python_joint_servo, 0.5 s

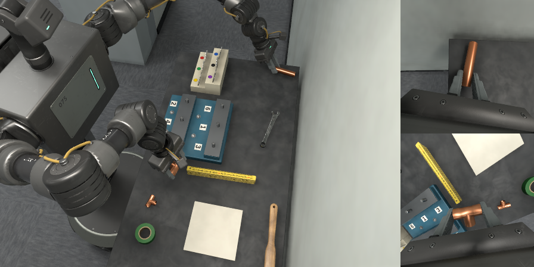R joints 119 11 -107 118 -65 8 28, 463 -52 127, 19 8 -98, -16 -98 -12, 58. L joints 102 65 -120 83 -41 -1 -74, 628 552 16, 53 -3 -85, -5 -100 0, 21. Torso joints 668. Base. Camera 746 -449 1083, -23 48 -85, 93 38 -4
right.servo_j([2.085, 0.184, -1.874, 2.064, -1.130, 0.140, 0.488])
right.gripper.move(0.058)
left.servo_j([1.783, 1.131, -2.097, 1.444, -0.708, -0.021, -1.284])
left.gripper.move(0.021)
torso.move(0.668)
base.move(0.000, 0.000, 0.000)

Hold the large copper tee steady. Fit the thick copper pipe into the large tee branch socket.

right.servo_j([2.076, 0.181, -1.870, 2.021, -1.123, 0.139, 0.482])
right.gripper.move(0.048)
left.servo_j([1.873, 1.148, -2.066, 1.491, -0.819, -0.013, -1.269])
left.gripper.move(0.000)
